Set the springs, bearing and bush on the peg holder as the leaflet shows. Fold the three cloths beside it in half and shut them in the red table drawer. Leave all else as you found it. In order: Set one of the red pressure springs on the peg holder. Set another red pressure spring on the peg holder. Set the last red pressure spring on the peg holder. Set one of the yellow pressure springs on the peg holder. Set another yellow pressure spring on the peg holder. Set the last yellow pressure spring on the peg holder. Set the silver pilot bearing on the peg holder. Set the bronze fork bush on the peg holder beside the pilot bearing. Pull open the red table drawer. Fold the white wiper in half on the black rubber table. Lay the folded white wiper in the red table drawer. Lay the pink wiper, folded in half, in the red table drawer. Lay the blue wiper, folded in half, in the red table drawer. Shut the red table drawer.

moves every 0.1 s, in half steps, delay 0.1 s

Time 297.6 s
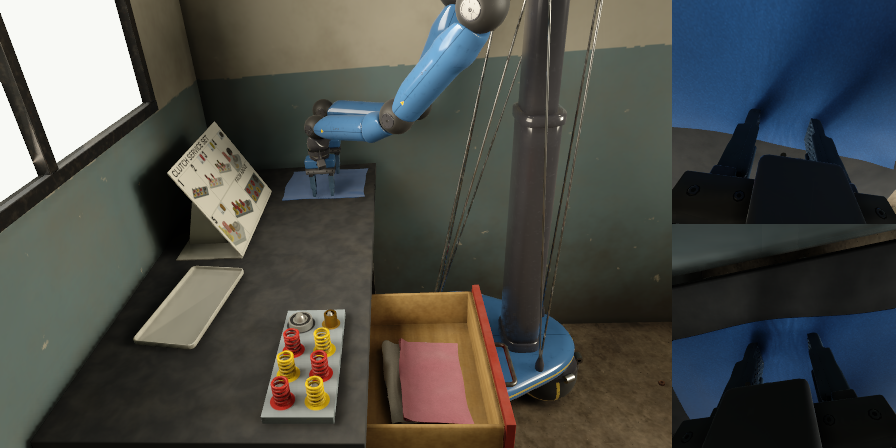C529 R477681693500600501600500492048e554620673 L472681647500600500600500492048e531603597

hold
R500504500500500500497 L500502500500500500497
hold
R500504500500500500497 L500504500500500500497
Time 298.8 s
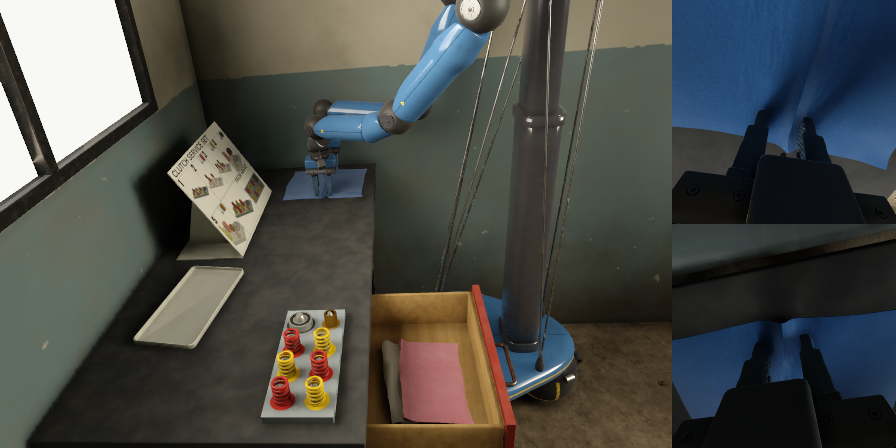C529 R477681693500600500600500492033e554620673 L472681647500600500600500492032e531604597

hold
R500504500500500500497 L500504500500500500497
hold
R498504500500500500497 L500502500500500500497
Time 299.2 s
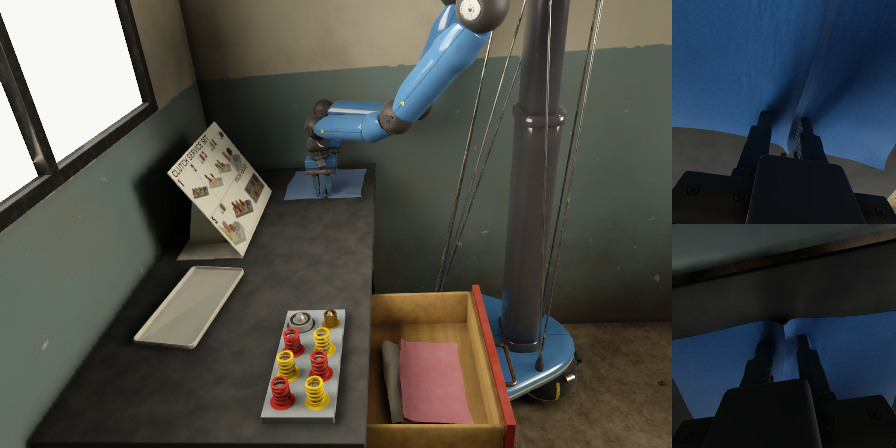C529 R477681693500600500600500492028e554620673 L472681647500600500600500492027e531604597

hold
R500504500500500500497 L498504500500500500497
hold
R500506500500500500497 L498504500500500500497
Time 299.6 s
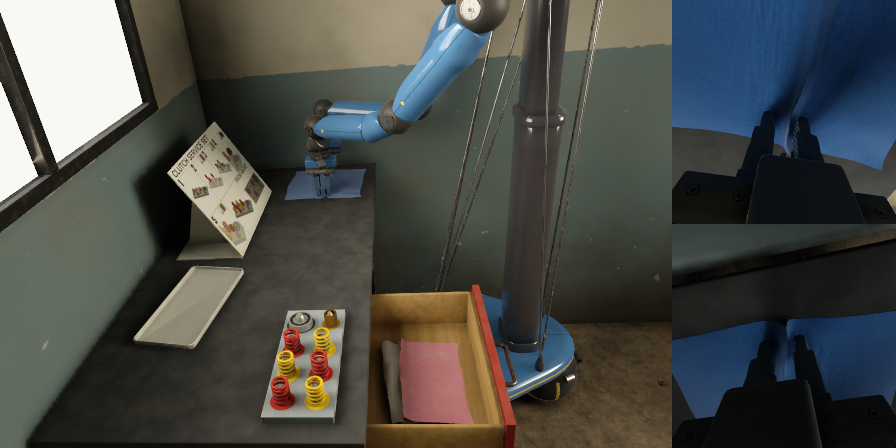C529 R477681693500600500600500491023e554620673 L472681647500600500600500492022e531604597

hold
R500504500500500500497 L500502500500500500497
hold
R498504500498498500497 L498504500500500500497
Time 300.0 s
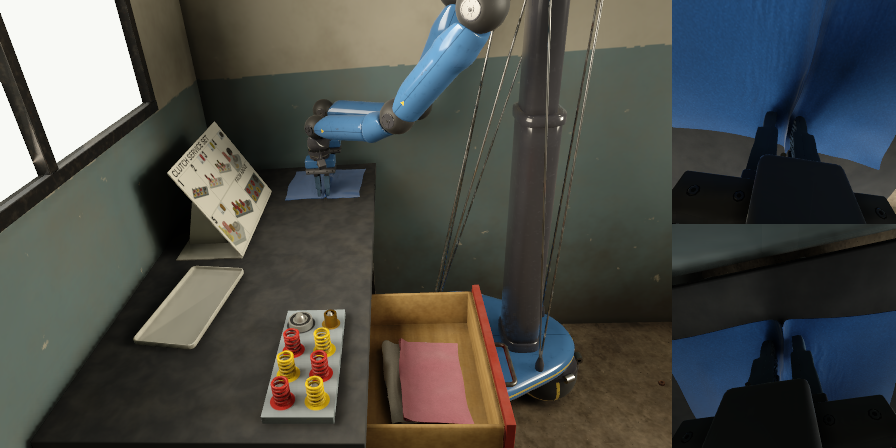C529 R477681693500600501600500491018e554620673 L472681647500600500600500492017e531604597

hold
R500504500500500500497 L500504498500500500497
hold
R500504500500500500497 L498504500500500500497
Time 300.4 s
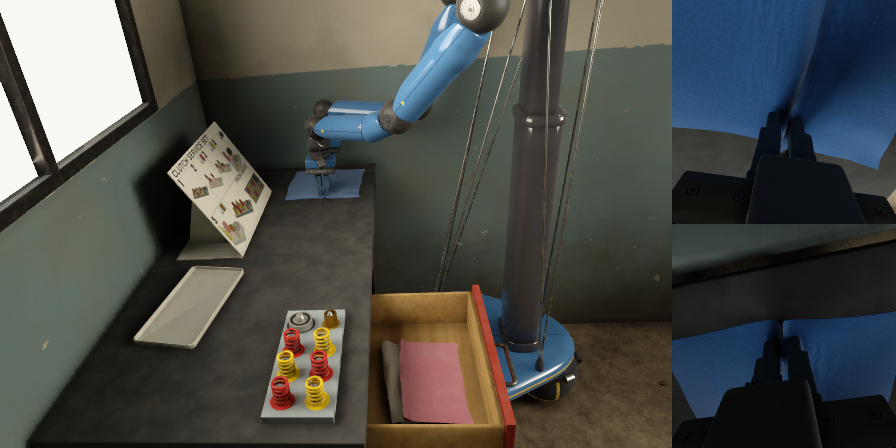C529 R477681693500600500600500492013e554620673 L472681647500600500600500492012e531604597

hold
R500506500500500500497 L498502500500500500497
hold
R498506500500500500497 L496504498502500500497
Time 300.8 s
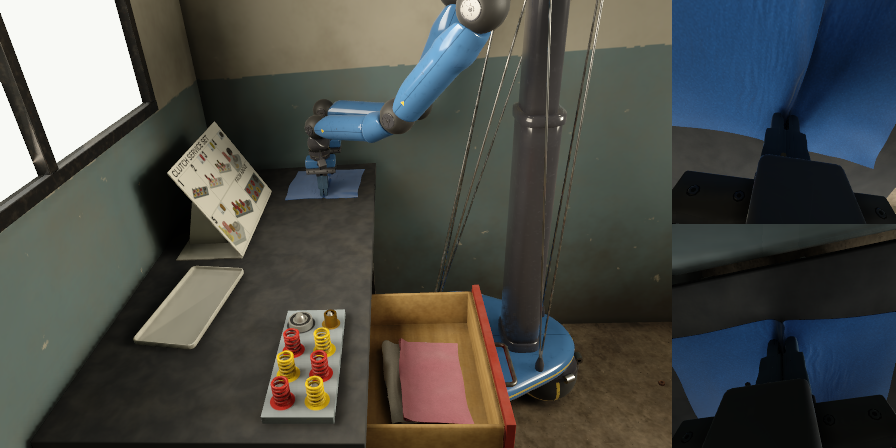C529 R477681693500600500600500492006e554620673 L472681647500600500600500492003e531604597

hold
hold
R500504502 L498504500498500500508
hold
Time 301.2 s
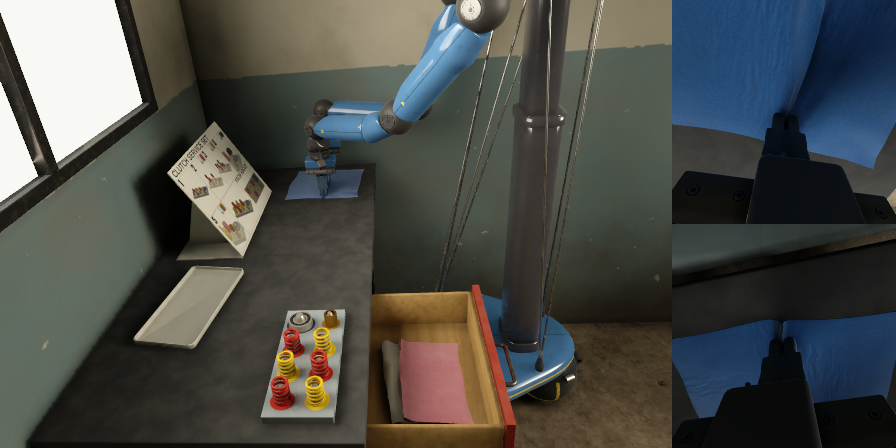C529 R477681693500600500600500492002e554620673 L472681647500600500600500492002e531604596

R500506500500500498508
hold
hold
hold
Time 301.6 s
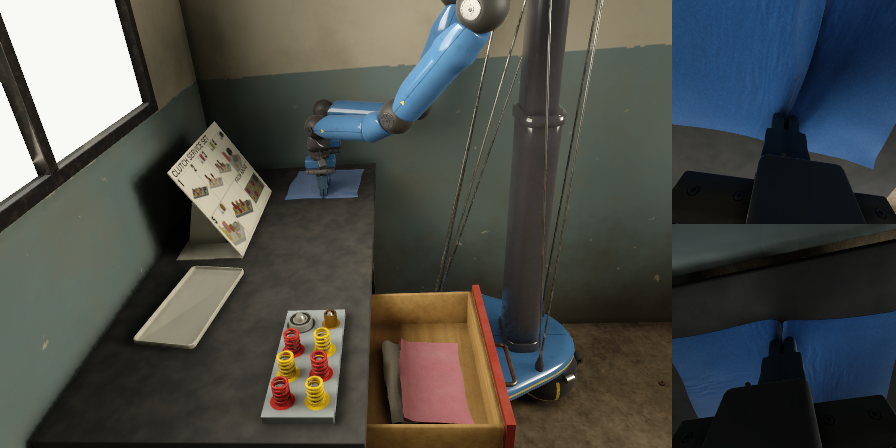C529 R477681693500600500600500492002e554620673 L472681647500600500600500492002e531603597

hold
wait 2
R500506502498500500490 L498506500502500500490
hold
R498506500500500500500
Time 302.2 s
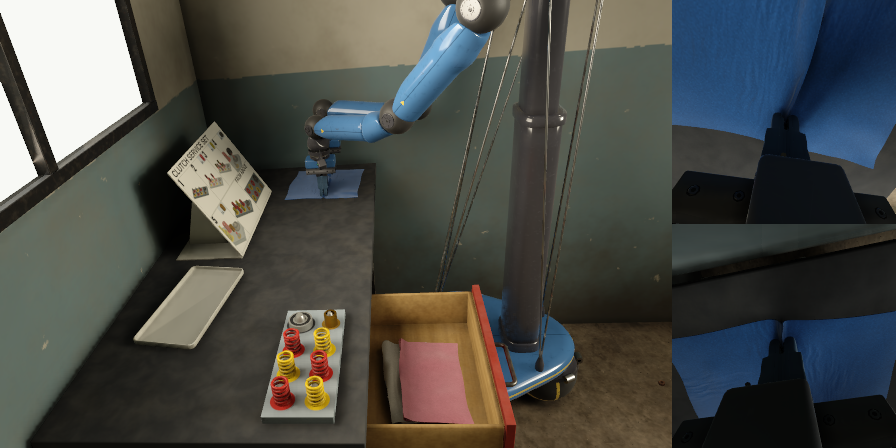C529 R477681693500600500600500492003e554620673 L472681647500600500600500492002e531604597

hold
hold
hold
hold
R500498502 L498498500
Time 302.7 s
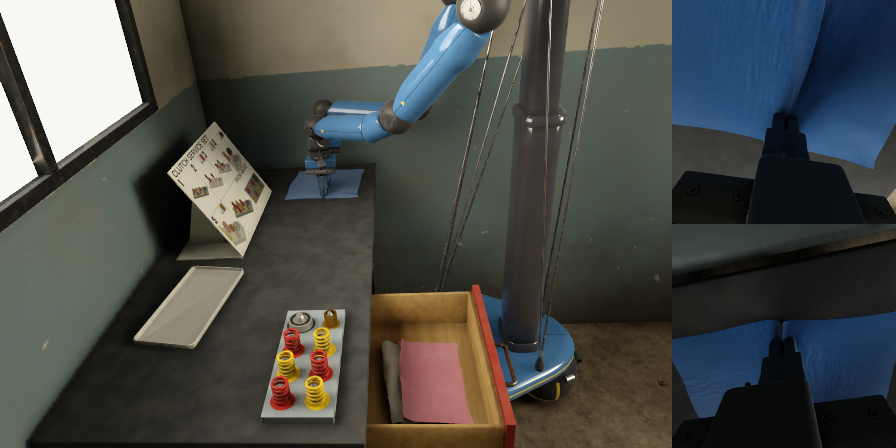C529 R477681693500600500600500492002e554620673 L472681647500600500600500492002e531604597

R500490502 L498488498
R500476500 L498476498
R500462500 L500464500
R502454500 L502452500
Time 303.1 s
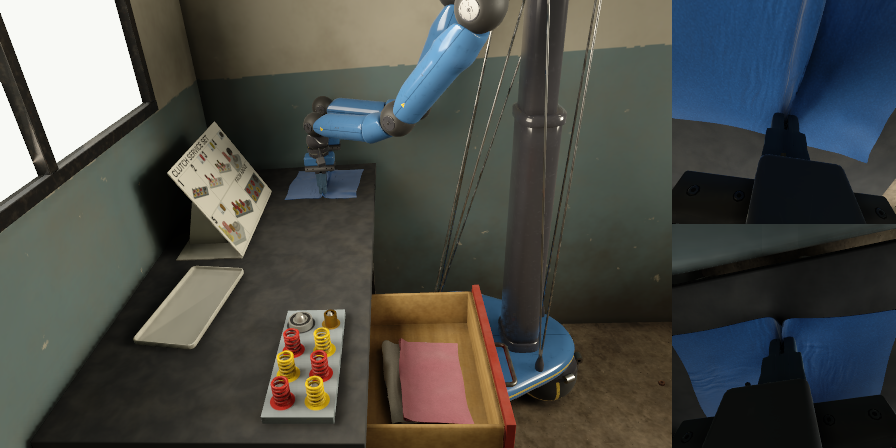C529 R476678693500600500600500492002e554620673 L472678647500600501600500492002e532605596

R502448500 L502448500
R502446500500500502500 L502448500498502502500
R502448500500500504500 L504448498498500504500
R502448498500500506500 L504448498500500506500
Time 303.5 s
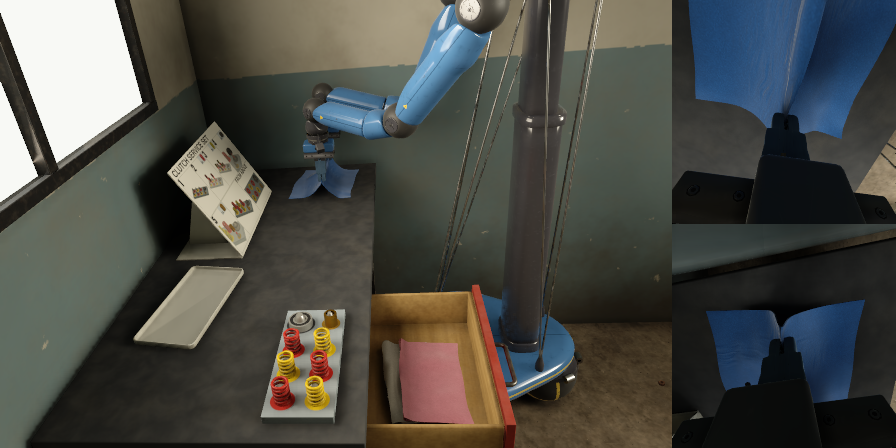C529 R477666693498600500600502492002e554620673 L472666647498600500600502492002e533606595

R502448498501500510500 L504446498501500510500
R504448498501500510500 L506448498501500510500
R506448498501500510500 L508450497501500510500
R505452494501500510500 L507452493501500510500
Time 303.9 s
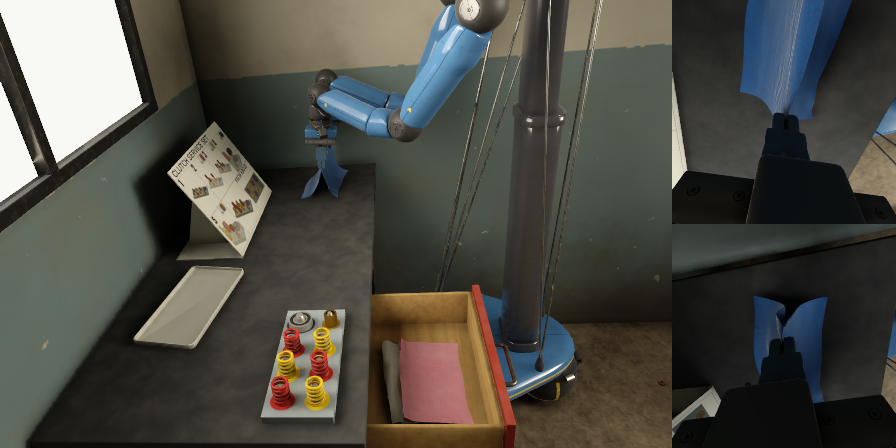C529 R477654692491600501599509492002e556620673 L473654647491600501599509492002e536609593

R505460488501500510500 L509460485501500508500
R508468475501500508500 L510468475498500506500
R511476467500500506500 L511476467498500506500
R515482459500500504500 L513484459500500506500
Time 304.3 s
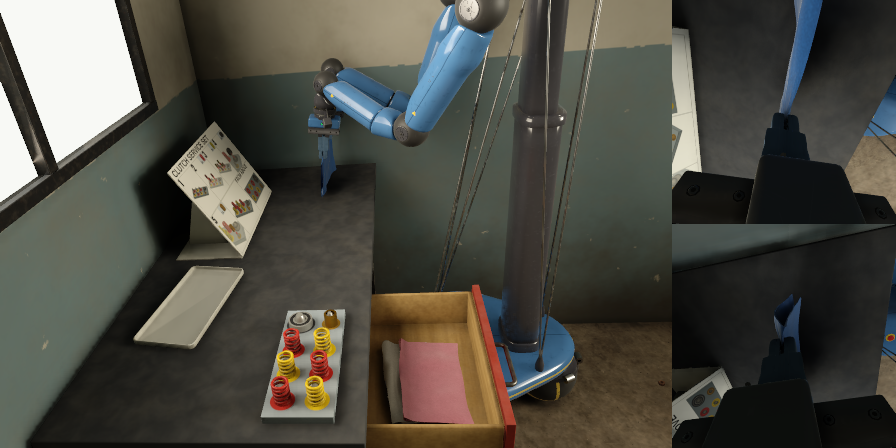C529 R479646688484599501598516492002e558621672 L475646643485599501599515492002e540611591

R516488453500500504500 L514488453500500506500
R516492451500500506500 L516492451500500506500
R516494451500500506500 L516494451500500504500
R514494451500500504500 L516494451500500504500
